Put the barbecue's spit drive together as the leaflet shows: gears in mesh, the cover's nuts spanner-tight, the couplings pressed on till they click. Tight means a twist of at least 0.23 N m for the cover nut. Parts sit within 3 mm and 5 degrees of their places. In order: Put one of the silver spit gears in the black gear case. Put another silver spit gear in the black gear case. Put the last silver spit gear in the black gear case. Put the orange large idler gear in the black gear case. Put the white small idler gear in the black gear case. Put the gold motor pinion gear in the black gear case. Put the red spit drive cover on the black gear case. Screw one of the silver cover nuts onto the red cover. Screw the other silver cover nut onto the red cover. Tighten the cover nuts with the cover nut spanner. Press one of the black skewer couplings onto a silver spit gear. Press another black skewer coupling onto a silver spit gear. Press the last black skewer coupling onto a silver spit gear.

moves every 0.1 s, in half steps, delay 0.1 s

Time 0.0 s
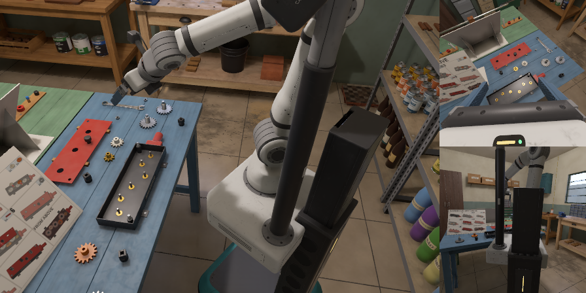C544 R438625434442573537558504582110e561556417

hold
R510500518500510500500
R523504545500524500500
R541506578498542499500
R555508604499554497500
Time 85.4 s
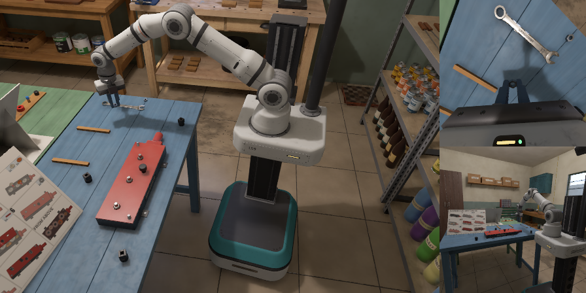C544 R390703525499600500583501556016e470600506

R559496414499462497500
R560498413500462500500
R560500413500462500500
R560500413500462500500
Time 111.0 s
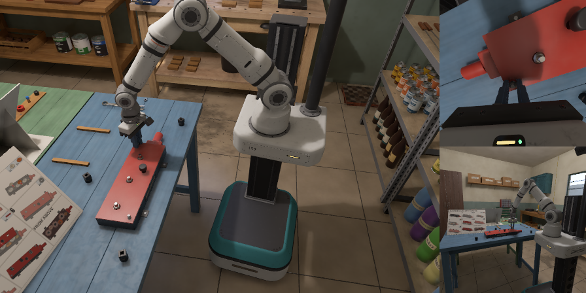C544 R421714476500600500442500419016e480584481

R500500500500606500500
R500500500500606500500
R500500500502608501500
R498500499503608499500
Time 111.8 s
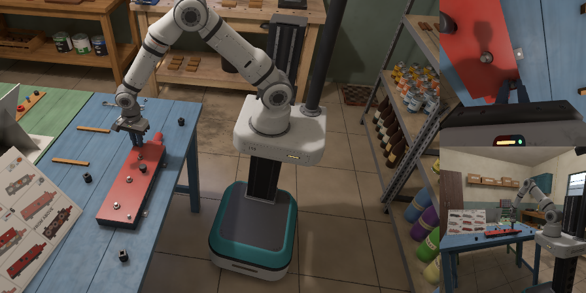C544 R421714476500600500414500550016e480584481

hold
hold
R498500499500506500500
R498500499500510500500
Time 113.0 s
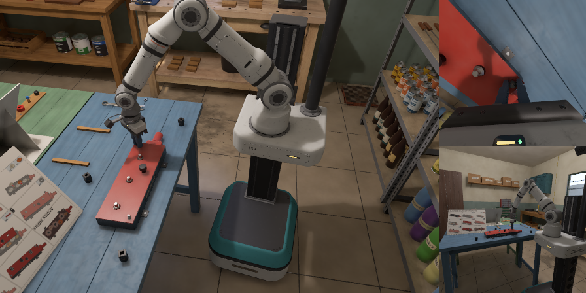C544 R421715476501600500430500571016e480584481

hold
R500500500500498500512
hold
hold
hold
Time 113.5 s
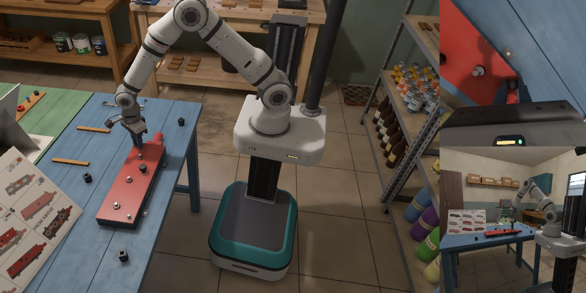C544 R421715476501600500429500570028e480584481

R500494500
R499476502
R499454509500494500508
R496444533500480500500
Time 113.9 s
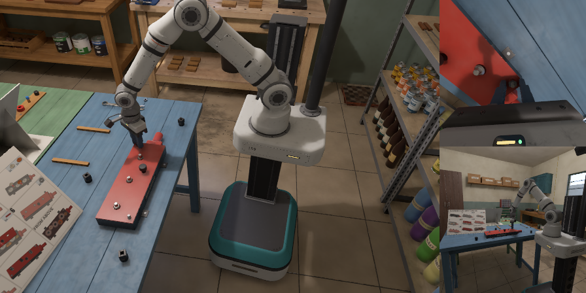C544 R421712476501600500429500570028e483582481

R495450561500466500500
R491470582500454500500
R490490591500448500500
R491500593500444500500
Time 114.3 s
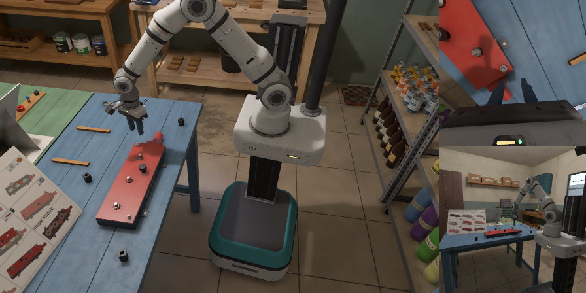C544 R420703488500600500413500550036e486579489

R491502593500444500500
R490502595500444500500
R490504595500444500500
R490504595500444500500
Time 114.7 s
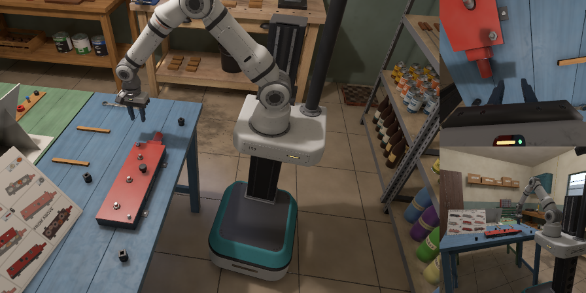C544 R418704507500600500401500514036e484582499

R491502593500444500500
R491502593500444500500
R491504593500444500500
R490504595500444500500
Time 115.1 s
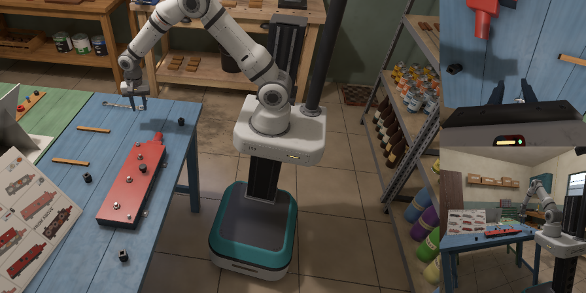C544 R416704526500600500403500475036e483585508

R490506595500444500500
R490506595502444501500
R489506592502444501500
R491506593500444500500
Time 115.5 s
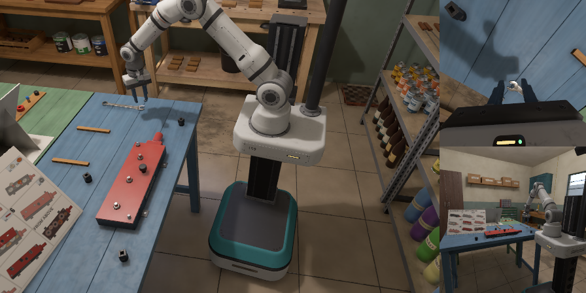C544 R414706545500600500420500440036e481591518

R489508592500446500500
R492514587500450500500
R493520574500456500500
R496530547500470500500
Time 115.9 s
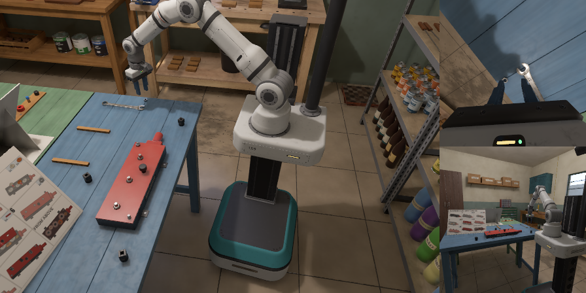C544 R412708563501600500447500415036e479599528

R495536523502486501500
R498526506
hold
hold
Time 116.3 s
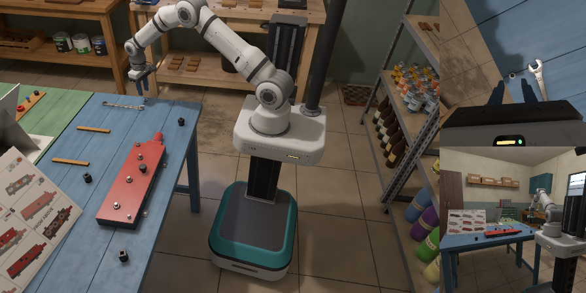C544 R411713568500600500455500411036e478602530

hold
R499502497
R501516498500498500500
R502532497
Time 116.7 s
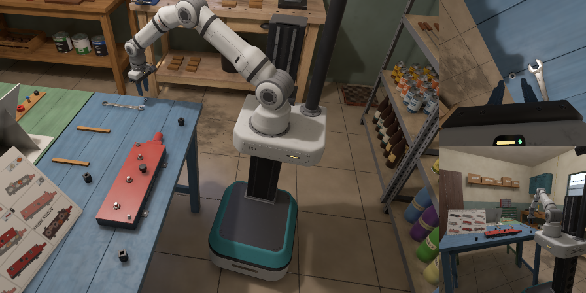C544 R411714568500600500455500411036e478603530

R503540499
R501536498499500502500
R501534498
R500530500
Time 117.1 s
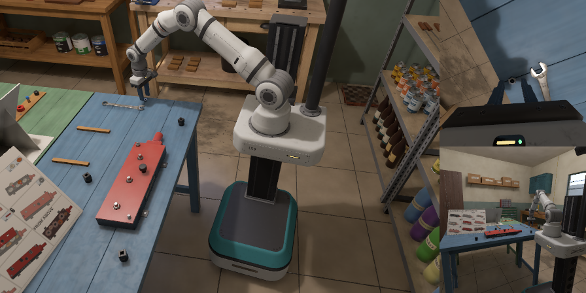C544 R412722568500600500456500410036e476607531

R500518500
R500506500
hold
R500500500500500500471
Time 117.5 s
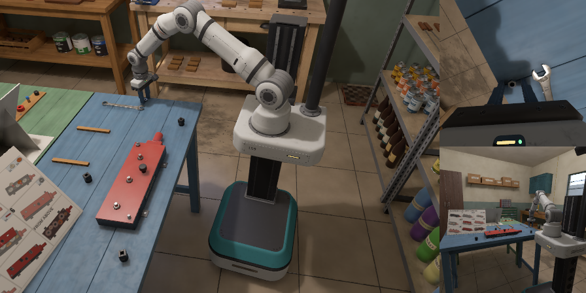C544 R412724568500600500456500410036e475608531

hold
hold
hold
hold
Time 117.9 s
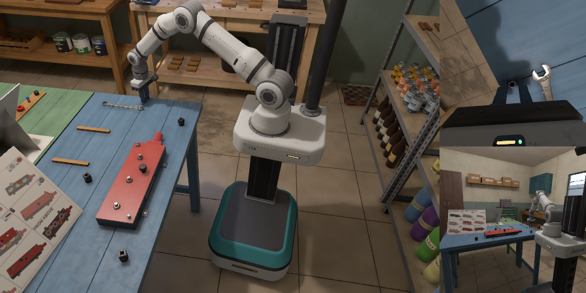C544 R412724568500600500456499410017e475608531

hold
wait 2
R500474500
R500446500
R499418497500498500500
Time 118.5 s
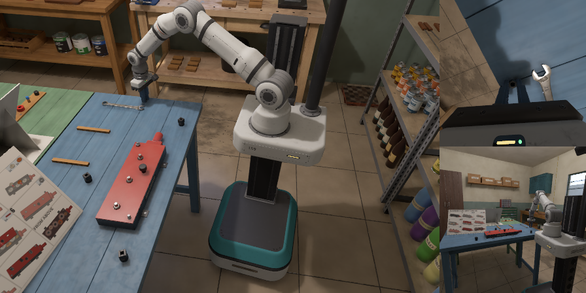C544 R411721568500600500456500410016e477605531

R501412491500494500500
R504420464500478500500
R508438434501458498500
R512464406501438498500
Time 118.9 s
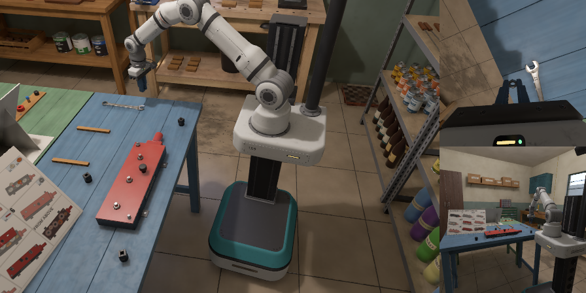C544 R412705563499600500465500406016e481594525

R513486390498428499500
R515498382498424499500
R514500381500424500500
R515498379500424500500
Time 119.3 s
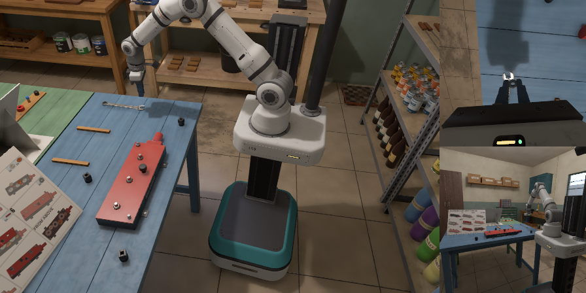C544 R415702542500600500514500401016e484586513

R515500379498424499500
R515500382498424499500
R514500384498422499500
R515498382498422499500
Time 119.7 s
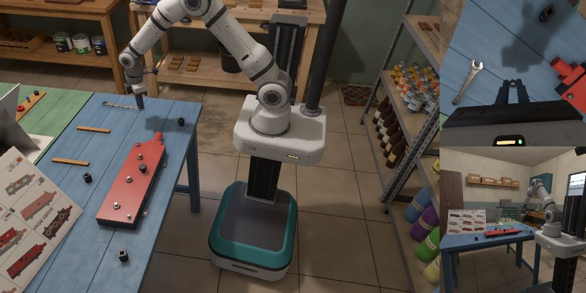C544 R418702518500600500562500422016e485581501

R514498381499424502500
R514500381499424502500
R514500381498424499500
R515500382498424499500
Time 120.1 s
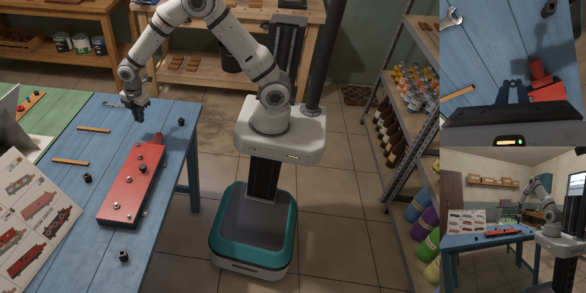C544 R421702494500600500594500465016e487578489

R514500384498424499500
R515498382500424500500
R514498381500424500500
R514500381497422501500
